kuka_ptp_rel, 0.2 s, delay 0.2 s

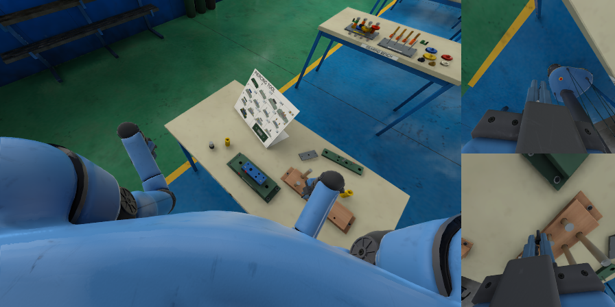R joints 24 -12 120 0 -108 -128, 329 -328 108, 0 -1 -100, 97 24 0, 12. L joints 40 11 102 0 -112 -41, 395 479 145, 0 0 -100, -2 -100 0, 5. Torso joints 828. Base. Camera 94 10 875, 46 8 -88, 16 -99 0

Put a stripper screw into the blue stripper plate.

R: PTP_REL {A1 -9.15, A2 2.74, A3 -1.24, A4 -0.12, A5 -1.66, A6 -10.60}
R: GRIP(5.7)
L: PTP_REL {A1 -0.02, A2 -0.04, A3 0.09, A4 -0.01, A5 -0.03, A6 0.02}
L: GRIP(7.5)
